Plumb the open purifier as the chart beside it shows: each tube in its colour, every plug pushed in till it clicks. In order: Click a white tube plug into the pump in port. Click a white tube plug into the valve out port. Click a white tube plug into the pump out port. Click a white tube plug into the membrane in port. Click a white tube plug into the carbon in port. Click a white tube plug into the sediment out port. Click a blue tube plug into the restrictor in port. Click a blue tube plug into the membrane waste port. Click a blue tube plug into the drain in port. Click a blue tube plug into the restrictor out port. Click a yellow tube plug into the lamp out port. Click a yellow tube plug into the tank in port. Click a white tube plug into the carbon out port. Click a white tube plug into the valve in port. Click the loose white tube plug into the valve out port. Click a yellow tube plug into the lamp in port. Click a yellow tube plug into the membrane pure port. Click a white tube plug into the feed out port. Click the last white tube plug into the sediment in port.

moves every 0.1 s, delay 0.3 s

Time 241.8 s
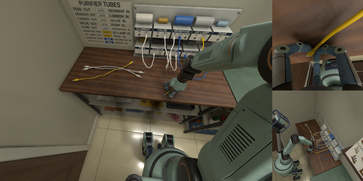C560 R554639324486599491558500419008t500474632i505499632m495499631e555513271 E506560

hold
hold
R504485503503497500500
R509470506507493499500
R517466509509487498500
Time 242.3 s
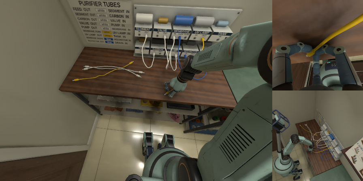C560 R554639324486599491558500419008t500475631i505498631m495499631e555513271 E506560

R523468514510481497500
R528468519511477496500
R530467519511475495500
R531466520510474493500
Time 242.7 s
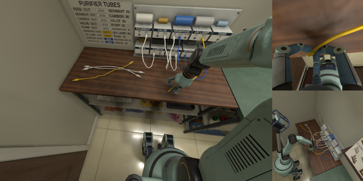C560 R560627328489599499570507429008t500475631i505498631m495499631e555509264 E506560

R532465521510472492500
R531468522509470491500
R529474521507470490500
R529479521505469489500
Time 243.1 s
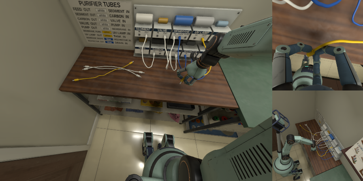C560 R573612337495599512592510462008t500475631i505498631m495499631e555507257 E506560

R527483520504469490500
R526486520503469490500
R525488520502469489500
R524490519501469489500
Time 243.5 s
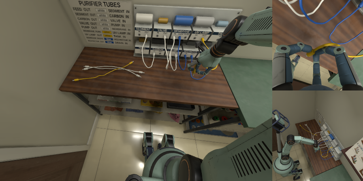C560 R585602346501598521600498506008t500475631i505498631m495499631e557507257 E506560

R523490518501469489500
R523489518500469488500
R522489518500470488500
R522490518500469488500
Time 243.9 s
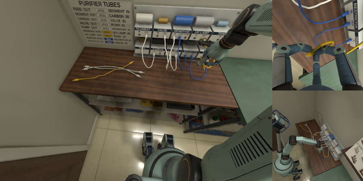C560 R596596355505597524585483551008t500475631i505498631m495499631e560509263 E506560

R522490517499469488500
R521490516499470488500
R521491516499470488500
R520492516498470488500
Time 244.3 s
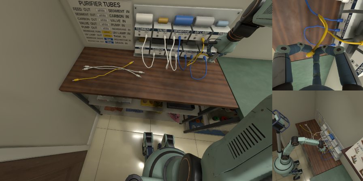C560 R606592363509596527549472582008t500475631i505498631m495499631e564513268 E506560

R519493515498470487500
R516495514497470487500
R513496512496470488500
R511499510495470489500
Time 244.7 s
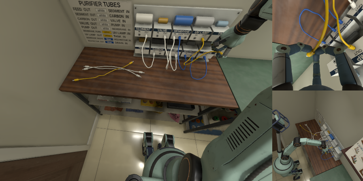C560 R615588370513594530502469595008t500475631i505498631m495499631e568516273 E506560

R509502509495470489500
R507503508494470489500
R506504508494470490500
R505506507493470490500
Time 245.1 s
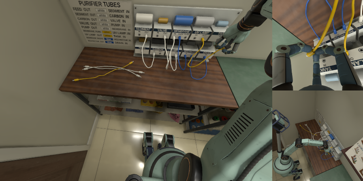C560 R620587375516594531455479587008t500475631i505498631m495499631e571520278 E506560

R504507506493470490500
R504507506493469490500
R504507506493469491500
R505507507493469491500
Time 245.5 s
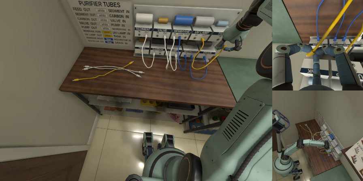C560 R623589378517594529419496559008t500475631i505498631m495499631e573524282 E506560

R505507509494471491500
R505506516496477493500
R504505520498485495500
R503504514500492497500
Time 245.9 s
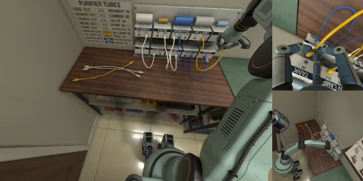C560 R625592381517595527402513516008t500475631i505498631m495499631e575528286 E506560

hold
R500499500
hold
hold
